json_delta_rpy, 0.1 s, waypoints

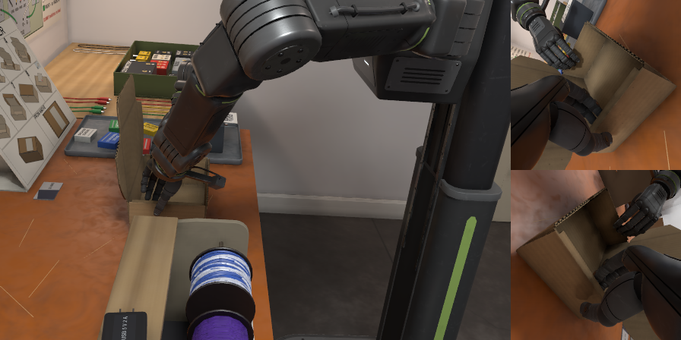R 481 -105 54, 36 5 -93, 1 100 6, 19, tips 12 24 104, 18 55 105, 4 55 105, -10 56 102, -23 58 92. L 478 107 60, 32 -4 -95, 1 100 -4, 20, tips 13 -23 104, 18 -56 105, 4 -56 106, -11 -56 102, -23 -57 91. Base. Camera 393 1016 563, -8 -90 -42, -99 5 9

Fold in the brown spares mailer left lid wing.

{"right": {"position": {"x": -1.1, "y": 0.9, "z": 30.7}, "rotation": {"roll": 0.6, "pitch": 0.0, "yaw": 0.1}, "grip": 0.24, "thumb": {"thumb_x": 0.2, "thumb_y": 0.6, "thumb_z": 0.0}, "index": {"index_x": 0.0, "index_y": -0.8, "index_z": -0.9}, "middle": {"middle_x": 0.0, "middle_y": -0.4, "middle_z": 0.0}, "ring": {"ring_x": 0.0, "ring_y": -0.8, "ring_z": 0.0}, "little": {"little_x": 0.4, "little_y": 0.6, "little_z": 0.0}}, "left": {"position": {"x": -0.1, "y": -0.5, "z": 30.8}, "rotation": {"roll": -0.5, "pitch": 0.0, "yaw": 0.1}, "thumb": {"thumb_x": -0.8, "thumb_y": 0.9, "thumb_z": -0.1}, "index": {"index_x": 0.0, "index_y": -0.6, "index_z": 0.2}, "middle": {"middle_x": 0.0, "middle_y": -0.5, "middle_z": 0.0}, "ring": {"ring_x": 0.0, "ring_y": 0.1, "ring_z": 0.0}, "little": {"little_x": -0.1, "little_y": 0.0, "little_z": 0.0}}, "base": {"forward": 1.1, "left": -0.3, "turn_left": 0.0}}
